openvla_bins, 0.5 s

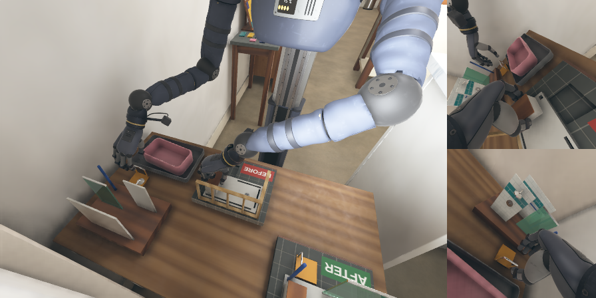R -316 46 736, -14 64 76, -33 69 -64, 39, tips 15 20 124, 21 73 126, 4 73 125, -12 74 122, -27 76 109. L -33 107 722, -3 78 63, 93 24 -27, 36, tips 15 -20 124, 23 -71 125, 5 -71 125, -11 -43 56, -22 -42 51. Base. Camera 1487, -1 -68 -73

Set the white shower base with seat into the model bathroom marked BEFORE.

129 139 141 129 130 128 59 127 135 128 128 119 128 128 121 128 128 121 128 128 121 128 128 128 128 128 128 128 108 126 160 138 129 111 132 128 111 134 128 128 128 128 128 128 128 128 128
